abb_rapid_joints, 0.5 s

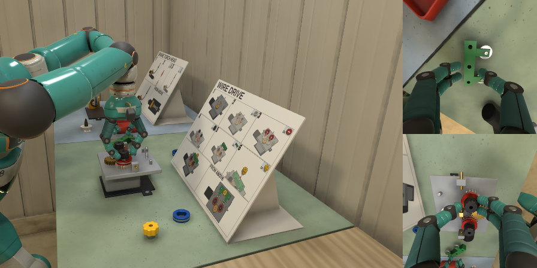R joints 117 38 -66 95 97 -100 -132, 464 15 112, 0 0 -100, -81 -59 1, 26, tips 0 -22 146, 12 21 146, -12 20 146. L joints 116 108 -89 137 -78 80 39, 346 323 55, -1 1 -100, 97 -24 -2, 30, tips 0 24 145, 12 -23 146, -12 -23 147. Torso joints 390. Base. Camera 740 -747 444, -10 94 -33, 99 12 4
T_ROB_R: MoveAbsJ [117.5,37.7,-65.6,94.8,97.2,-99.8,-132.0], vmax, fine, tool0;
T_ROB_R: g_MoveTo 26.1;
T_ROB_R: Set_thumb [0.0,-22.4,145.6];
T_ROB_R: Set_index [11.5,21.2,146.4];
T_ROB_R: Set_middle [-11.5,20.3,146.4];
T_ROB_L: MoveAbsJ [116.0,108.1,-88.8,137.4,-78.4,79.9,38.9], vmax, fine, tool0;
T_ROB_L: g_MoveTo 29.5;
T_ROB_L: Set_thumb [0.0,23.7,145.1];
T_ROB_L: Set_index [11.5,-23.2,146.3];
T_ROB_L: Set_middle [-11.5,-22.6,146.5];
Set_torso [390.0];
Set_base [0.0,0.0,0.0];

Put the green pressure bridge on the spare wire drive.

T_ROB_R: MoveAbsJ [117.5,37.8,-65.7,94.8,97.3,-99.7,-123.6], vmax, fine, tool0;
T_ROB_R: g_MoveTo 15.3;
T_ROB_R: Set_thumb [0.0,-17.4,145.6];
T_ROB_R: Set_index [11.5,14.7,146.5];
T_ROB_R: Set_middle [-11.5,16.3,146.4];
T_ROB_L: g_MoveTo 29.8;
T_ROB_L: Set_thumb [0.0,23.6,144.5];
T_ROB_L: Set_index [11.5,-23.6,146.2];
T_ROB_L: Set_middle [-11.5,-22.6,146.0];
Set_base [-0.1,-0.2,0.0];
